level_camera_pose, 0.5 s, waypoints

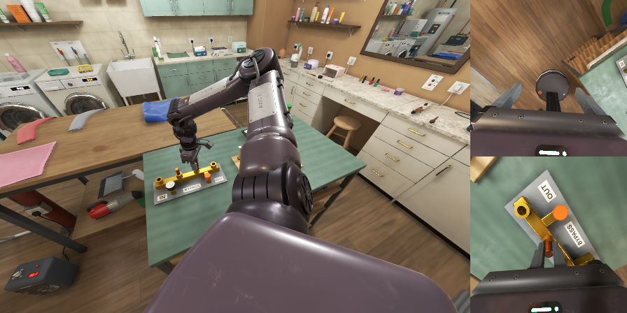R -183 536 493, 0 100 -1, -14 0 -99, 15. L -425 281 -40, 0 100 0, 34 0 94, 110. Base. Head -70 44. Camera 615, 0 69 72, 100 0 0
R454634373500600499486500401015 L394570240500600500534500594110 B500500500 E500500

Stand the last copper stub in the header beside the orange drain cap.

R454635373500600500485500401036
